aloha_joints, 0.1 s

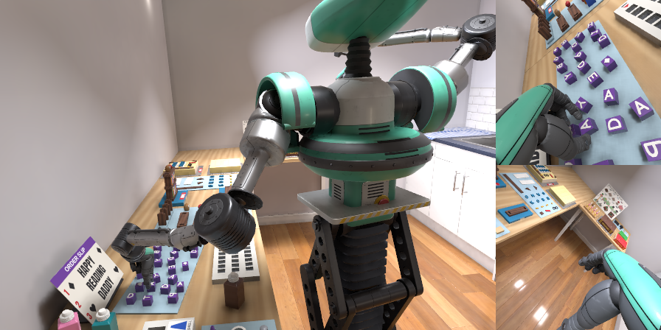R joints -3 125 28 121 105 -63 47, 413 -241 526, 0 0 -100, 100 0 0, 96, tips 15 -12 123, 21 106 124, 4 106 125, -13 107 122, -28 104 102. L joints -43 32 43 88 84 -53 -63, 197 571 43, 0 0 -100, -99 17 0, 14, tips 15 -26 124, 15 -67 125, 6 -43 74, -10 -40 66, -21 -39 59. Torso joints 454. Base. Camera -696 509 606, 93 -28 -25, -30 -95 -5
[-0.745, 0.560, 0.744, 1.534, 1.466, -0.929, -1.099, 0.15, 0.015, -0.026, 0.124, 0.015, -0.067, 0.125, 0.006, -0.043, 0.074, -0.010, -0.040, 0.066, -0.021, -0.039, 0.059, -0.058, 2.173, 0.487, 2.117, 1.829, -1.091, 0.829, 1.00, 0.015, -0.012, 0.123, 0.021, 0.106, 0.124, 0.004, 0.106, 0.125, -0.013, 0.107, 0.122, -0.028, 0.104, 0.102, 0.454, 0.000, 0.000, 0.000]

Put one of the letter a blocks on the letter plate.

[-0.725, 0.554, 0.725, 1.501, 1.465, -0.917, -1.125, 0.14, 0.015, -0.027, 0.124, 0.015, -0.065, 0.125, 0.006, -0.043, 0.075, -0.011, -0.040, 0.066, -0.021, -0.039, 0.059, -0.057, 2.173, 0.487, 2.117, 1.829, -1.092, 0.829, 1.00, 0.015, -0.012, 0.123, 0.021, 0.106, 0.124, 0.004, 0.106, 0.125, -0.013, 0.107, 0.122, -0.028, 0.104, 0.102, 0.454, 0.000, 0.000, 0.000]
